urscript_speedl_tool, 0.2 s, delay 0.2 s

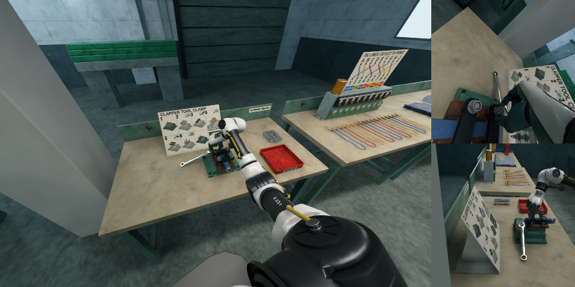R -1 575 618, 3 98 22, -100 1 9, 6, tips 16 32 125, 16 60 126, 7 45 63, -10 42 56, -22 42 51. Base. Camera 1568, 0 65 76, 100 0 0

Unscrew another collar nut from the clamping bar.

speedl(in_tool([-0.001, 0.001, 0.000, -0.23, 0.00, -0.90]), a=5)
rq_move(255)
set_thumb([0.000, 0.000, 0.000])
set_index([0.000, 0.000, 0.000])
set_middle([0.000, 0.000, 0.000])
set_ring([0.000, 0.000, 0.000])
set_little([0.000, 0.000, 0.000])
set_base([0.000, 0.000, 0.00])
